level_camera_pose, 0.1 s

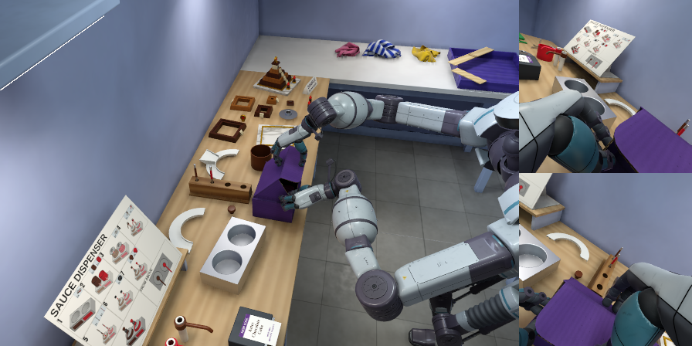R 112 1005 1214, 6 100 -1, -98 6 20, 65, tips 22 15 153, 29 101 155, 5 101 155. L 92 1099 1109, -61 57 54, 67 1 75, 4, tips 22 -45 153, 30 -72 155, 6 -68 153. Base. Camera 1234, -1 66 75, 100 1 0
R528751554506600499402506520065t500500500i500500500m500500500 L523775527439557554567501575004t500500500i500500500m500500500 B500500500

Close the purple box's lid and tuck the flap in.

R528752554507600499402507520062t500501500i500499500m500498500 L523774527439557555567501574005i500498500m500498500
